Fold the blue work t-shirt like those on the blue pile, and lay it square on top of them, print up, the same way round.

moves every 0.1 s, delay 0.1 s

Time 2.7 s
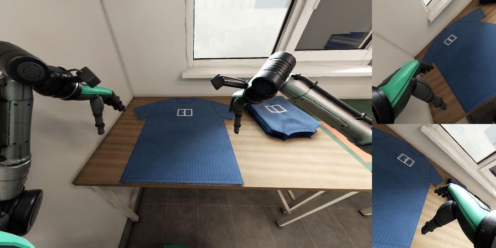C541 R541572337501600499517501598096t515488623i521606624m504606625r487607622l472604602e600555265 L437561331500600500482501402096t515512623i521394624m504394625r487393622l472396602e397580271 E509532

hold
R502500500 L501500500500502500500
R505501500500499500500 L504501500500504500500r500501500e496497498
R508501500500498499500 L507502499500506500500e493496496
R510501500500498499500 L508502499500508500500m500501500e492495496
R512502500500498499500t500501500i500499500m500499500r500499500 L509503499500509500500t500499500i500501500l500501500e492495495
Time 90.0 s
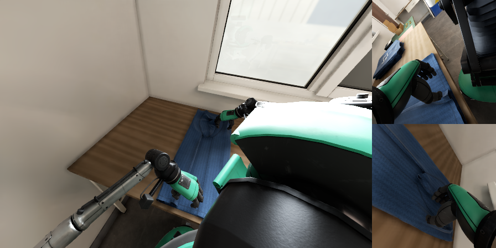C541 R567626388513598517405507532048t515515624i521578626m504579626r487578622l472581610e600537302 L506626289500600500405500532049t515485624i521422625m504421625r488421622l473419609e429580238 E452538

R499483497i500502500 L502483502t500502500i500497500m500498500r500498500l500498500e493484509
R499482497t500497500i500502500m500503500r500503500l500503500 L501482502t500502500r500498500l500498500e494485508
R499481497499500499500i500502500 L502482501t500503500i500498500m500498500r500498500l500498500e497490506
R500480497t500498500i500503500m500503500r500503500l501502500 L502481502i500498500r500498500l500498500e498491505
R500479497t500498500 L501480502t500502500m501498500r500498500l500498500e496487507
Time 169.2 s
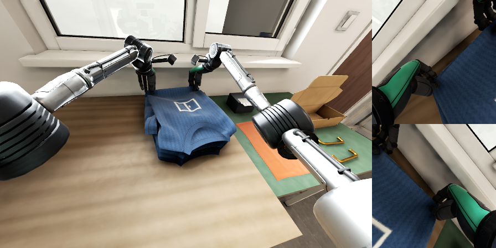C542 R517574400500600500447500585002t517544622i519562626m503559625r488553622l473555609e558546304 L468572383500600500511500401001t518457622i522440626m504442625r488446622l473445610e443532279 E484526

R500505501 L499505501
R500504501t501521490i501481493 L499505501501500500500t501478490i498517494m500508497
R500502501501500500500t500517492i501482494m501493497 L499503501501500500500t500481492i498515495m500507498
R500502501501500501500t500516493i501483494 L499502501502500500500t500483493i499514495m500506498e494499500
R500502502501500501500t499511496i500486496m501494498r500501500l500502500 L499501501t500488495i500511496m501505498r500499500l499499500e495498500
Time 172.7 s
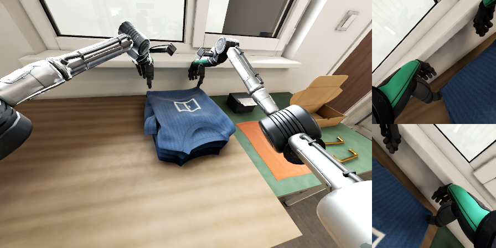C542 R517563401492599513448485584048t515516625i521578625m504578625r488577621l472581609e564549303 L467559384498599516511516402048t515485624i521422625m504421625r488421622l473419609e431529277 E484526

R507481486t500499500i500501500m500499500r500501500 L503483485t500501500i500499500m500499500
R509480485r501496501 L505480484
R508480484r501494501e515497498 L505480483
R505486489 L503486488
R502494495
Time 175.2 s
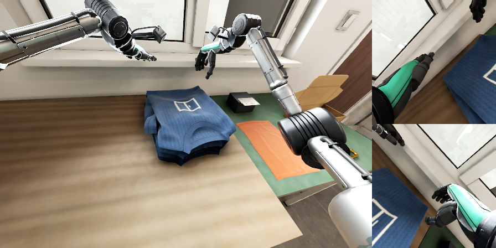C542 R523549389492599514448484584054t515512624i521581625m504581625r487582622l472585609e575548300 L463549367500599516498516401029t555396574i527356597m504347602r482355597l460377586e412526271 E484526

R506494488500500500500t500497500i500503500m500503500r500502500l500502500 L485502477499511500500l500499499
R506494487501501500500r500502500 L484502476499511500500
R507495486t500497500i500503500m500503500r500503500l501502500 L484504476499512500500l500498498
R507494487 L483504476499512499500l500498498
R507493486t500497500i500503500m500503500r500503500l501501500 L483504475499513499500
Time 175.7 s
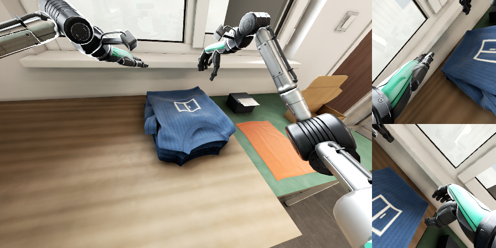C542 R526547383492599515449483585061t515509624i521585625m504585625r487585622l472588609e580550298 L455550356502599516479516404029t555396574i527356597m504347602r482355597l460377585e398530262 E484526

R507494485499501500500l500502500 L483504474499513500500
R508493484t500496500i500503500m500503500r500504500l500503499 L484504475499514500500
R508492484500501500500 L485505475499514500500l500501500
R509493484t500496500i500504500m500504500r500504500l500504499 L486506476499514500500
R508494484 L487507476499514500500l500501501
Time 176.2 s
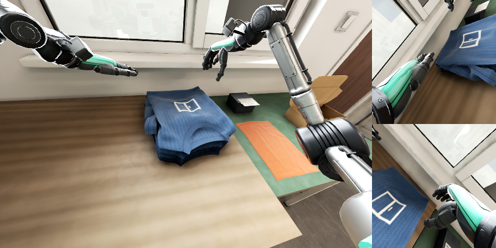C542 R529544375492599515450483585069t515505625i521589625m504589625r487590622l473589609e585551295 L446553343506599514457515411029t555396574i527356597m504347602r482355597l460377584e387534250 E484526

R509492484500501500500t500496500i500504500m500504500r500503500l499505498 L488507478499515500500
R508492483 L489508479499515499500
R509493483t500496500i500503500m500503500r500503500l500503499 L491508480499515499500
R508493483500501501500t500498500 L493508481499514500500e493503487
R509493483t500497500i499503500m500503500r500504500l500502499 L495509482499513500500
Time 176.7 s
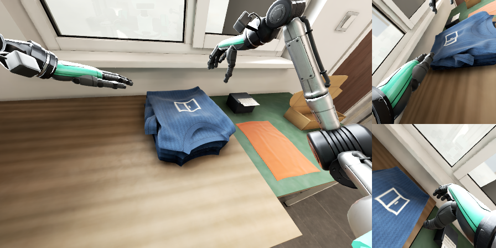C542 R533540367492599515451483586079t515500625i522594625m504594625r487594622l472596607e591551292 L441557333509599512436515425029t555396574i527356597m504347602r482355597l460377585e381538241 E484526

R508493483 L496510483499511500500
R508492484t500497500i500503500m500504500r500504500l500503499 L496512484499510500500
R508493484500501499500i500502500 L496513485499509500500
R508493484t500497500i500503500m500503500r500503500l499505498 L497515486499509500500
R508493484499501500500m500502500 L497516486499509500500
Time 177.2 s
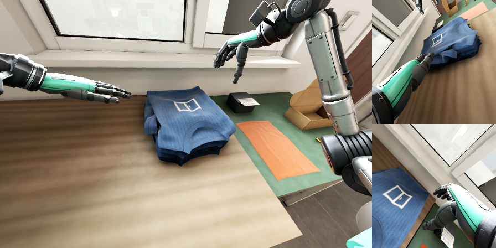C542 R537537359492598516453483586087t515496624i521598625m504598625r487599622l472598606e597551288 L439562324511599509423514438029t555396574i527356597m504347602r482355597l460377585e378540235 E484526

R508493484t500497500i500503500m500503500r500503500l500502499 L497517487500509500500
R508494485500501500500 L497518487500509500500
R507494486t500497500i500502500m500503500r500503500l500502499 L498519489499508500500
R506495486 L499518490499508500500
R506494487t500498499i500502500m500503500r501502500l500502499e509495493 L499518491499508500500
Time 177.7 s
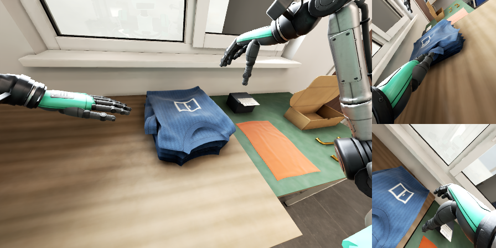C542 R541534351492598516454482587095t515492624i521602625m504602625r487603622l472601604e601550284 L437571318512599507414514451029t555396574i527356597m504347602r482355597l460377585e377544231 E484526

R506494488m500502500 L499518491500507500500
R506494489500501500500t500498500i500502500m500502500r500502500l500502499 L499517492500506500500
R505496489 L500516493500506500500
R505496490t500498500i500502500m500502500r500502500 L500515495500506500500
R505497491 L500514496500505500500
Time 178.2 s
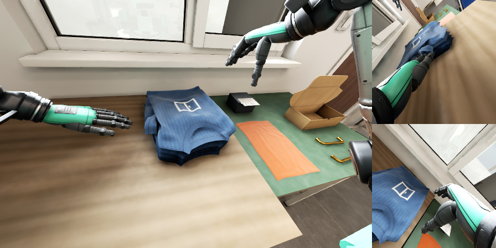C542 R544531346492598516455482588096t515489623i521603625m504604625r487605622l472603603e605548281 L437580315513599506409514461029t555396574i527356597m504347602r482355597l460377585e376547229 E484526

R504496493r500501500l500501499 L500511496500504500500
R503497493 L501510496500504500500e500499501
R502497495500501500500i500501500 L501507497499503500500
L500503499
L500500500
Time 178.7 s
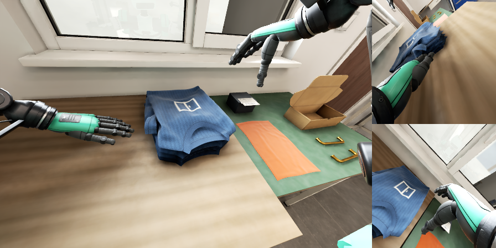C542 R545530342492598516456482588096t515488623i521606624m504606625r487607622l473601604e607547279 L437585313513599504407514467029t555396574i527356597m504347602r482355597l460377585e376547229 E484526

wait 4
L499500500
hold
hold
L500499500
hold
hold
L501499502
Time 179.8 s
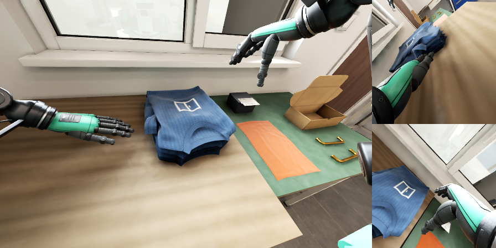C542 R545530342493598516456482588096t515488623i521606624m504606625r487607622l473601604e607547279 L437585313513599504407514467029t555396574i527356597m504347602r482355597l460377585e376547229 E484526

L501499504
L501500506
L501500507
L502499508
L502499508
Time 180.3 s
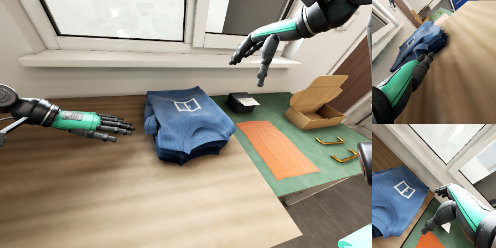C542 R545530342493598516456482588096t515488623i521606624m504606625r487607622l472602604e607547279 L437585316514599504407514467029t555396574i527356597m504347602r482355597l460377585e377548231 E484526

L502499508
L503499509
L504499508
L505499507501500501500
L505500505
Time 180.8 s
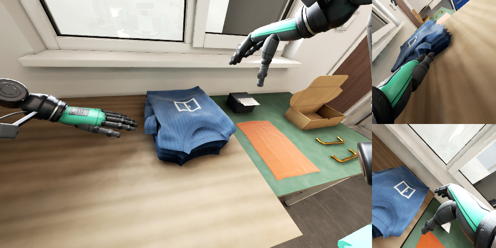C542 R545530342493598516456482588096t515488623i521606624m504606625r487607622l472602604e607547279 L439585320514599504407514467029t555396574i527356597m504347602r482355597l460377585e379549235 E484526

L506499503
L507499502
L508499502
L508500502
L508500501
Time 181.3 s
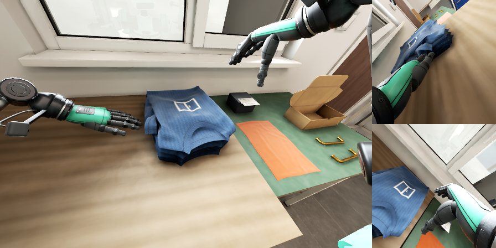C542 R545530342493598516456482588096t515488623i521606624m504606625r487607622l472602603e607547279 L442584322513599505406514467029t555396574i527356597m504347602r482355597l460377585e381549238 E484526

L509499501
L510499501
L510500501
L509500501
L509500500
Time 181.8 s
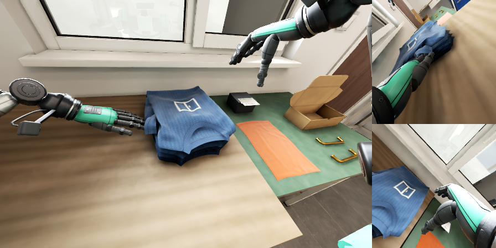C542 R545530342493598516456482588096t515488623i521606624m504606625r487607622l472602603e607547279 L447584322513599505406514467029t555396574i527356597m504347602r482355597l460377585e382549240 E484526

L510499500
L510500499
L510500499
L510500499
L510499499
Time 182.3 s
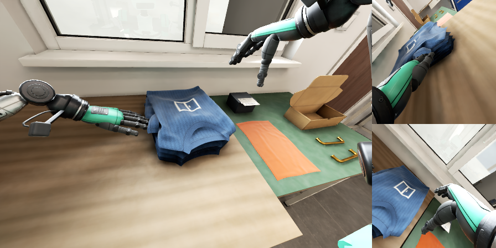C542 R545530342493598516456482588096t515488623i521606624m504606625r487607622l472603603e607547279 L452585322513599505406514467029t555396574i527356597m504347602r482355597l460377585e383550241 E484526

L509500499
L508500498
L508500498
L508500498
L507500498
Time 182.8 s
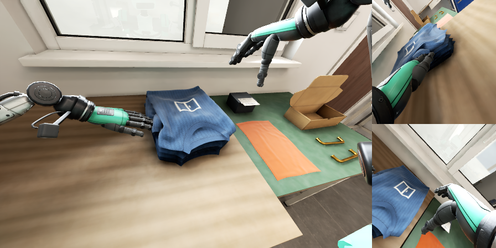C542 R545530342493598516456482588096t515488623i521606624m504606625r487607622l472603603e607547279 L456584321513599505407514467030t555396574i527356597m504347602r482355597l460377585e383550242 E484526

L505500498e500497501
L503500499e500496501
Lm501500501
hold
Lm502501501
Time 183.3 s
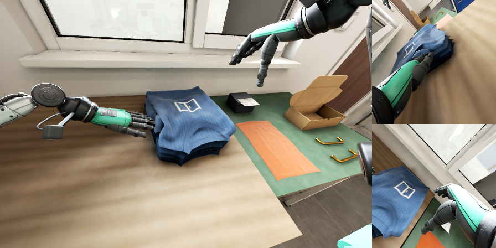C542 R545530343493598516456482588096t515488623i521606624m504606625r487607622l472603603e607547279 L457585321513599505407514467030t555396574i527356597m504346601r482355597l460377585e384550243 E484526

hold
hold
L498500500
L497500499
L496501499
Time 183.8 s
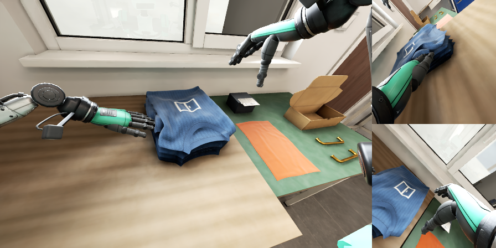C542 R545530343493598516456482588096t515488623i521606624m504606625r487607622l472603603e607547279 L457585321513599505407514467030t555396574i527356597m505346602r482355597l460377585e384550243 E484526

L496501499
L494501500m499501501
L493501499m499501501
L492501499
L492500499
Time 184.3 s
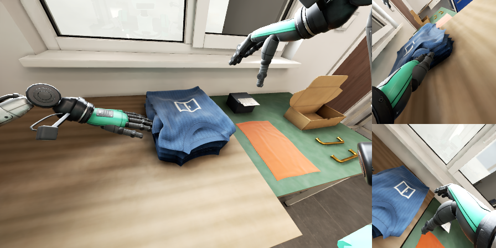C542 R545530343493598516456482588096t515488623i521606624m504606625r487607622l472603603e607547279 L454585320513599505406514467030t555396574i527356597m505347602r482355597l460377585e383550242 E484526

L491500499
L491500498
L490500498
L489499498
L488499499
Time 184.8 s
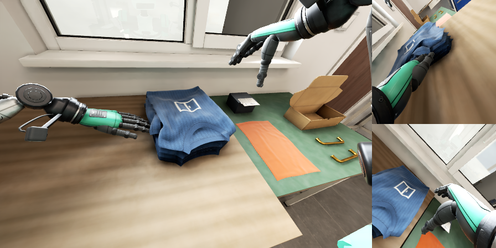C542 R545530343493598516456482588096t515488623i521606624m504606625r487607622l472603603e607547279 L450586320513599505406514467029t555396574i527356597m505347602r482355597l460377585e382550239 E484526

L488499498m500499500
L488499498
L487499498
L487499498
L488499498
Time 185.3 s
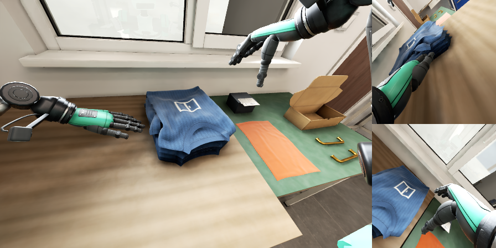C542 R545530343493598516456482588096t515488623i521606624m504606625r487607622l472603603e607547279 L443585319513599505406514468030t555396574i527356597m505346602r482355597l460377585e380549236 E484526

L489499498
L489499498
L489498498
L491498498
L493498498
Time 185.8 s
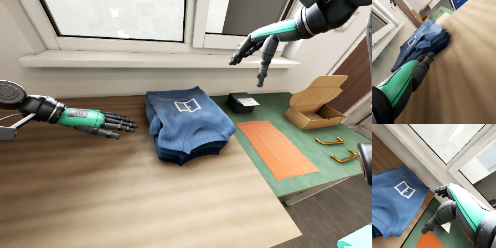C542 R545530343493598516456482588096t515488623i521606624m504606625r487607622l472603603e607547279 L438585319513599505406514467030t555396574i527356597m505346602r482355597l460377585e379549234 E484526

L495499499
hold
hold
hold
L499496498499498500500
L497492496499497500500
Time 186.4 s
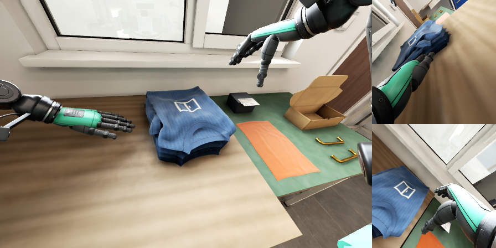C542 R545530343493598516456482588096t515488623i521606624m504606625r487607622l472603603e607547279 L436584318513599505406514467030t555396574i527356597m505346602r482355597l460377585e378549233 E484526

L495488494499495501500
L494486493499494501500
L493483492499492501500e493488486
L493482491499491502500
L492480490499491502500
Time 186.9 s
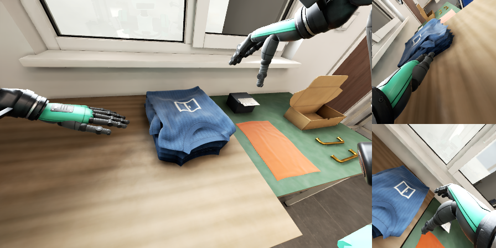C542 R545530342493598516456482588096t515488623i521606624m504606625r487607622l472603603e607547279 L433578315511599504410512457030t555396574i527356597m505346602r482355597l460377585e376546229 E484526

L492478489499491502500
L491477489498490502500
L491477489498489502500
L490477489498489502500
L490477489499489502500
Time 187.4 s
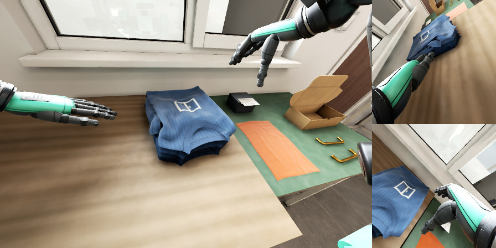C542 R545530342492598516456482588096t515488623i521606624m504606625r487607622l472603603e607547279 L429567310506600503419507442030t555396574i527356597m505346602r482355597l460377585e373540222 E484526

L491477489498490502500
L491478489498490502500
L492479490498491502500
L492480491499491501500
L493482492499492501500
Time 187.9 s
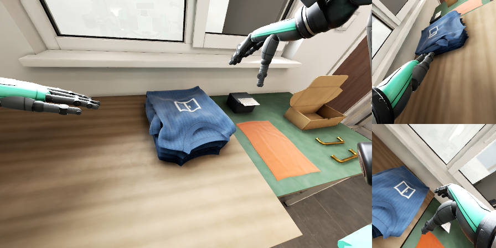C542 R545530342493598516456482588096t515488623i521606624m504606625r487607622l472603603e607547279 L424557304502600502430503429030t555396574i527356597m505346602r482355597l460377585e372536216 E484526

L493484492499493501500
L495487494499494501500
L496490495499496501500
L498494497499498501500
hold
